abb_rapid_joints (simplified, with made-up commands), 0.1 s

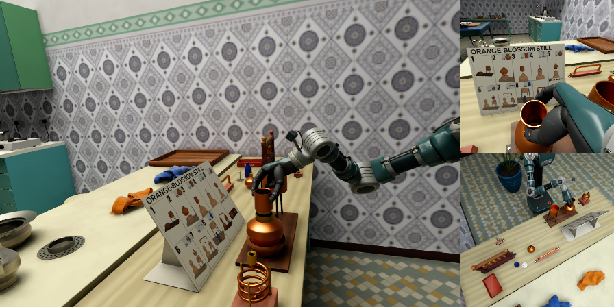R joints 54 20 -44 105 22 -89 89, 630 20 196, 28 50 -82, 89 -46 2, 48, tips 16 13 124, 24 75 125, 6 76 125, -10 43 56, -22 42 50. Torso joints 611. Base. Camera 434 748 502, 37 -90 -22, -93 -36 -7
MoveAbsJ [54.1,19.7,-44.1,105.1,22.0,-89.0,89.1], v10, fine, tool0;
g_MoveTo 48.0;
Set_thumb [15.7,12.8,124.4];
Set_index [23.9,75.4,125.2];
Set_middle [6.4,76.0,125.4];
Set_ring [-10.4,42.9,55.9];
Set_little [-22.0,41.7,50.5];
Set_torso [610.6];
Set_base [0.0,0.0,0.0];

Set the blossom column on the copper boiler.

MoveAbsJ [53.0,19.9,-44.7,105.1,20.9,-88.2,89.1], v80, fine, tool0;
g_MoveTo 33.4;
Set_thumb [18.3,39.9,118.9];
Set_index [22.5,61.3,122.3];
Set_middle [6.1,62.7,122.0];
Set_ring [-10.2,42.7,55.8];
Set_little [-21.3,40.9,51.2];
Set_base [0.0,-0.1,0.0];
